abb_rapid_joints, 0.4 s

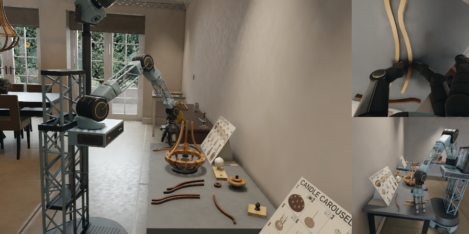R joints -65 54 -9 90 12 36 -70, 449 623 26, 1 0 -100, -49 87 0, 4, tips 0 -15 176, 30 114 166, 0 12 178, -30 114 165. Torso joints 493. Base. Camera 655 -1475 674, -8 98 -20, 99 10 5
MoveAbsJ [-64.5,54.2,-9.2,90.5,12.1,36.0,-69.8], vmax, fine, tool0;
g_MoveTo 4.4;
Set_thumb [0.0,-15.4,175.7];
Set_index [30.3,113.7,165.6];
Set_middle [0.0,12.2,177.6];
Set_ring [-30.3,114.2,165.3];
Set_torso [492.8];
Set_base [0.0,0.0,0.0];

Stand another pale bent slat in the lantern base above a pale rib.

MoveAbsJ [-62.7,52.3,-7.4,89.1,8.8,38.9,-78.9], vmax, fine, tool0;
g_MoveTo 0.0;
Set_thumb [0.0,-6.2,172.2];
Set_index [30.3,100.8,173.9];
Set_middle [0.0,-1.3,171.5];
Set_ring [-30.3,101.1,173.7];
